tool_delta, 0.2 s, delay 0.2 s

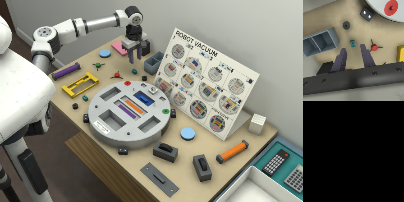R -77 1003 1242, 0 100 -1, -75 0 -66, 35. Base. Camera 1906, 0 72 70, 100 0 0

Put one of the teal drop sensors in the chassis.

R481495517501499501500 B500500500
